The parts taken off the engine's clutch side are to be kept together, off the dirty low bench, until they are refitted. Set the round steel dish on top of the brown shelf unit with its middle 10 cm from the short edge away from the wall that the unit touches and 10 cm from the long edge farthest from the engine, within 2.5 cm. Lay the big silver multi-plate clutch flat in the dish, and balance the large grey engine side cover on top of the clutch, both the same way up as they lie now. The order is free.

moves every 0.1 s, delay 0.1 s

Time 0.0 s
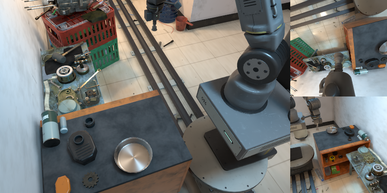C550 R516631459500600500532500405040e562531404

hold
R500502500
R500507500e500507500
R500514500e500514500
R500519500e500519500
R500523500e499521501
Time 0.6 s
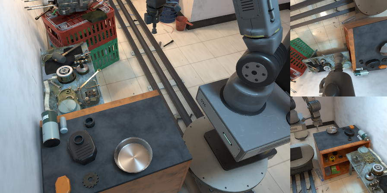C550 R516635459500600500532500405040e562534405

R500525500e498522501
R500522500e499521500
R500520500e500520500
R500519500e501520500
R500520500e501520500
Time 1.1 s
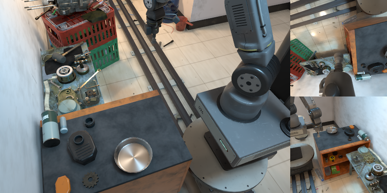C550 R516648459500600500532500405040e562546405

R500519500e500520500
R500519500e500519500
R500520500e500519500
R500520500e500520500
R500519500e500520500
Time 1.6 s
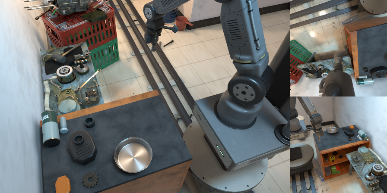C550 R516659459500600500532500405040e562557405

R500518500e500519499
R500515500e502518498
R500510500e503514498
hold
hold
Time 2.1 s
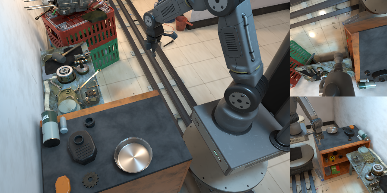C550 R516667459500600500532500405040e562567404

hold
hold
hold
R499501494
R497503487
R495505475
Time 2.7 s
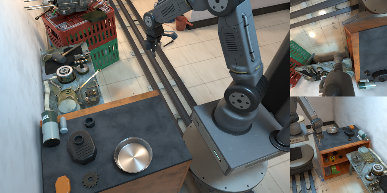C550 R515667458500600500532500405040e562567404

R493507465
R491508457
R491509452
R491509451
R490509451
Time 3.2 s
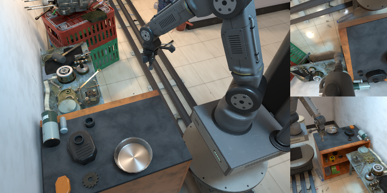C550 R511671438500600500533500405040e563564396

R490509451
R491510451
R491510451
R490509451
R490509451
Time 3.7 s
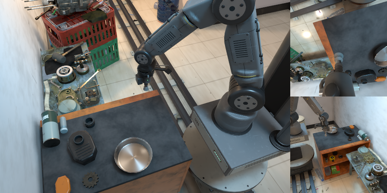C550 R506676411500600500532500405040e562563388

R491510450
R491510451
R490509451
R490509451
R490509451
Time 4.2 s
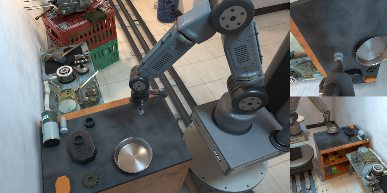C550 R500681383500600500533500405040e556565380

R490509451
R491509452
R492509456
R492508461
R494505472
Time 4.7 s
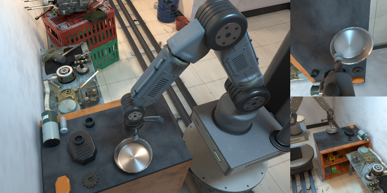C550 R494686357500600500533500405040e549570369

R497503483
R499501492
hold
hold
hold
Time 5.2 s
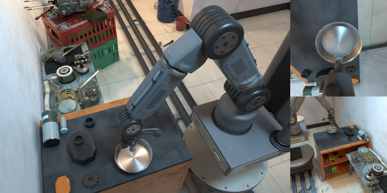C550 R492688348500600500532500405040e547572365

hold
R500505500
R500512500500500500460
R500522499
R501528499
R501527499
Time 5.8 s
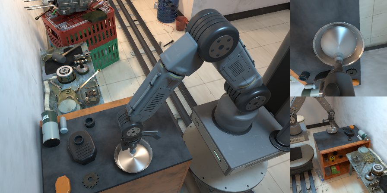C550 R492693348500600500532500405040e543574364

R501522499
R500517500
R500513500
R500510500
R500508500
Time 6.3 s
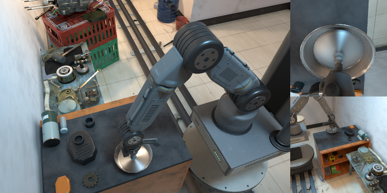C550 R493705347500600500532500405000e537581362

R500506500
R500506500
hold
hold
R500502500
R500497500
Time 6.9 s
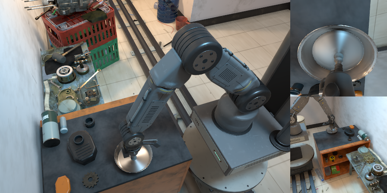C550 R493706347500600500532500405000e536581361

R503491502
R505485503
R505486503
R506490503
hold
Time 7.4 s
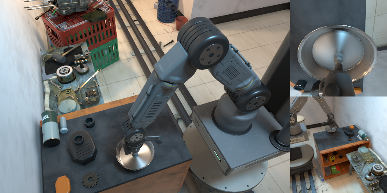C550 R495701348500600500533500405000e539578363

hold
hold
R505499503
R511499507
R521499512
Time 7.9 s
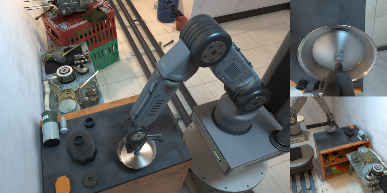C550 R497700350500600500533500405000e541577363

R530499517
R537499521
R539500522
R534501519
R526503515
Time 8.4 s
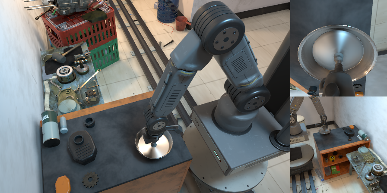C550 R515700359500600500532500405000e548571368

R516506509
R508509505
R503510502
R501509500
R500505500
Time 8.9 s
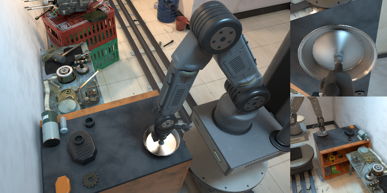C550 R521705363500600500533500405000e547571369

R500502500500500500530
R500501500
hold
hold
hold
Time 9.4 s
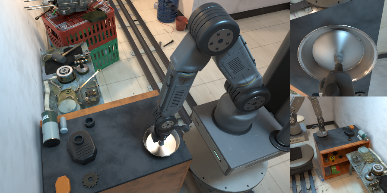C550 R521705363500600500532500405040e546572369

hold
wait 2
R500496500
R500491500
R500483500
R500476500
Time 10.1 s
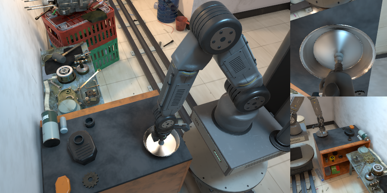C550 R521704363500600500533500405040e547571369

R500473500
R499474500
R500480500
R500488500
R500495500
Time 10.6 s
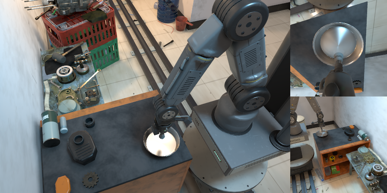C550 R521690363500600500532500405040e561563372

hold
hold
hold
B500496500
B500488500
B500479500
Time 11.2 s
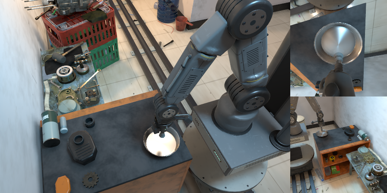C550 R521689363500600500532500405040e562563373

B500471501
B500464501
B500457500
B500450500
B500445501
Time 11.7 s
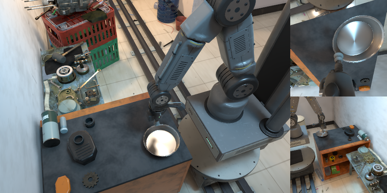C550 R516689379500600500533500405040e556563389

B500440501
B500437501
B499434501
B499432501
B500431501
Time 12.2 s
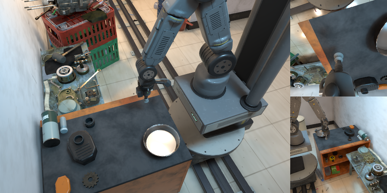C550 R505689411500600500533500406040e546563421

B500432501
B500433501
B499436501
B499438501
B500443501
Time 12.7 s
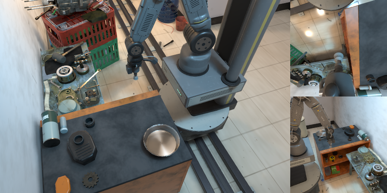C550 R493689447500600500533500406040e533563456

B500448501
B499454501
B499460500
B500468500
B500475500
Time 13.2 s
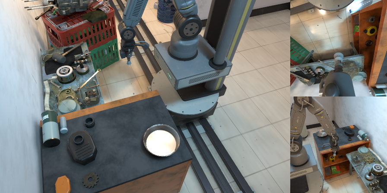C550 R484689473500600500534500406040e524563483

B500484500
B500492500
hold
hold
hold
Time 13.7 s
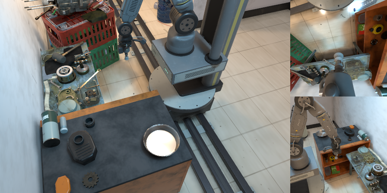C550 R481689480500600500534500406040e522563490

hold
R499500500
R494500500
R487501501
R476502501
R465503501
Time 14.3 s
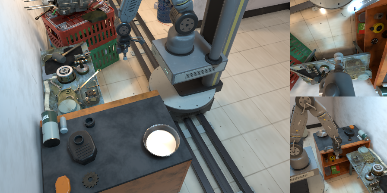C550 R478689480500600500534500406040e520564490

R456504502
R451504502
R450504502
R450503502
R450503502
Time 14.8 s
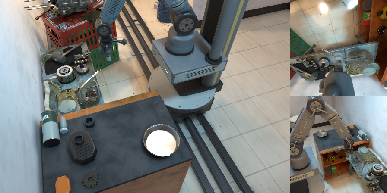C550 R454691481500600500534500406040e505572490

R449504502
R449504502
R450504502
R450504502
R450504502
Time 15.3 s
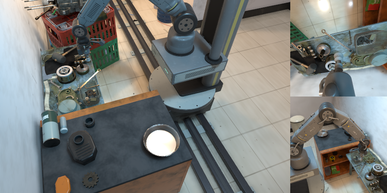C550 R426693483501600500534500406040e490585491

R450504502
R450503502
R453503501
R459503501
R471502501
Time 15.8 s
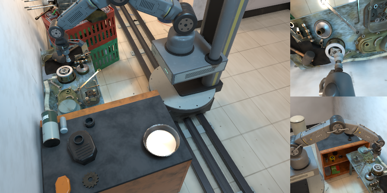C550 R399695484501600500534500406040e476606491

R483500501
R492500500
R497500500
hold
hold
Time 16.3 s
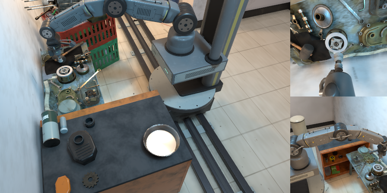C550 R390696485500600500534500406040e472618491

hold
R500505500
R499512501500500500460
R498522503
R498530504
R498529503
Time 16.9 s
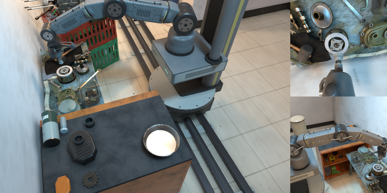C550 R390701485500600500534500406040e472621491

R499523502
R499517502
R500514501
R500511500
R500509500
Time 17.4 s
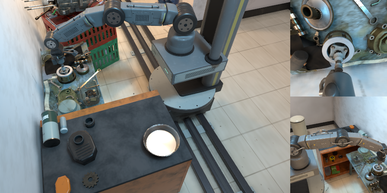C550 R389714486500600500534500406000e470631492

hold
hold
hold
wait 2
R500500500
R500494500
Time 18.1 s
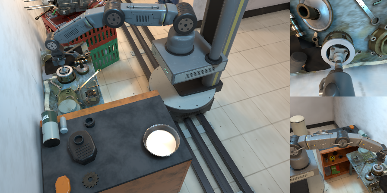C550 R389715486500600500534500406000e470632492

R500483500
R499470499
R501460497
R505455495
R508459493
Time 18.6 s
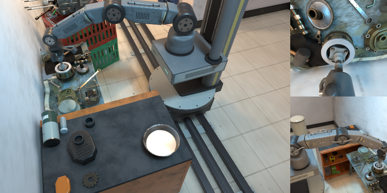C550 R390706486500600500534500406000e471624491

R510469491
R508479492
R505485496
R502492499
hold
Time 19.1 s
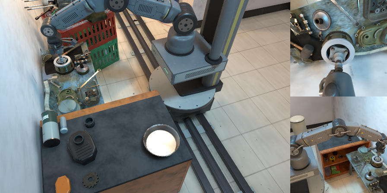C550 R394692482500600500534500406000e475610490

hold
hold
R504496497
R509495492
R516493485
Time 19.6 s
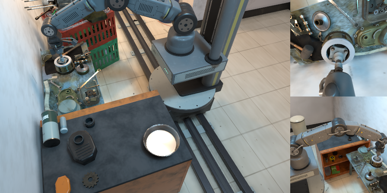C550 R395691481500600500534500406000e475609490

R523492478
R531490471
R536489467
R539488465
R539489465
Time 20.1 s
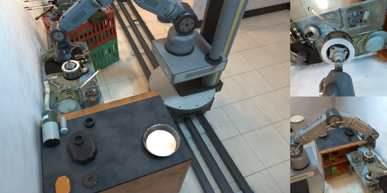C550 R411688466500600500534500406000e483596483

R539489465
R540489464
R540489465
R539489465
R539490464
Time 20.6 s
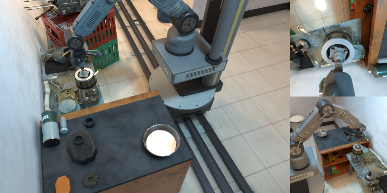C550 R433684446500600500533500406000e496583475

R539491464
R539491465
R539491465
R539492464
R539492464
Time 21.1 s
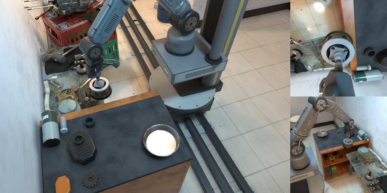C550 R454681426500600500533500406000e507576467

R539493464
R539493465
R539494465
R540494465
R540495464
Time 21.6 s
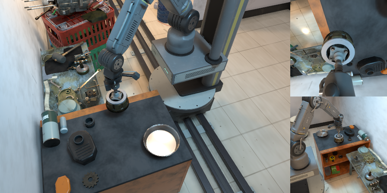C550 R476679406500600500533500406000e517574460

R539495464
R539496464
R539497464
R539497464
R539497465
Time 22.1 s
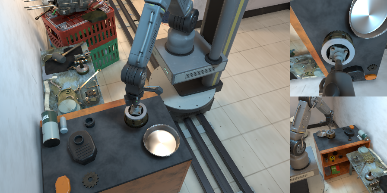C550 R497678385500600500533500406000e525576450

R539497465
R538497466
R534497470
R527497476
R518497483
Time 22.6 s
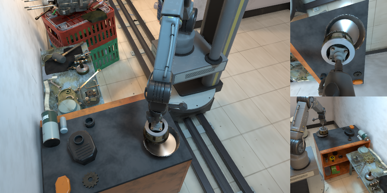C550 R517678367500600500534500406000e533581440

R511497490
R505497496
hold
hold
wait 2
R499500500
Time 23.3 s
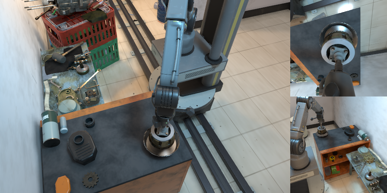C550 R522679363500600500534500406000e535584437

R499504500
R499511500
R500515500
R500514500
R500509500
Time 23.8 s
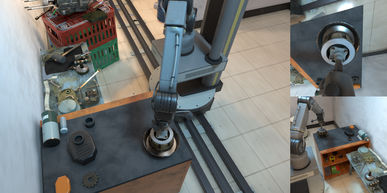C550 R521685363500600500534500406000e534586435

R500506500
R500503500
R500500500
R500502500500500500530
hold
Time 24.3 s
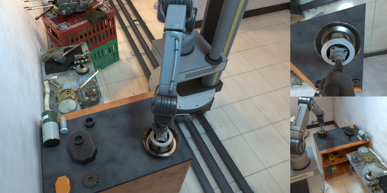C550 R521689363500600500534500406000e534588433

hold
hold
R500502501
hold
hold
hold
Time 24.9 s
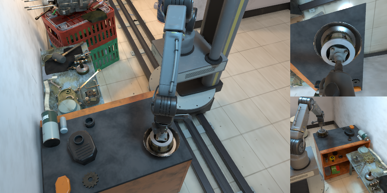C550 R521689363500600500534500406040e534589433

R500494500
R499486501
R494479503
R487476507
R476484514
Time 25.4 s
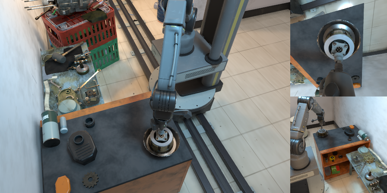C550 R519682364500600500534500406040e534586435

R465495519
R457502522
R454505525
R453505526
R453505526
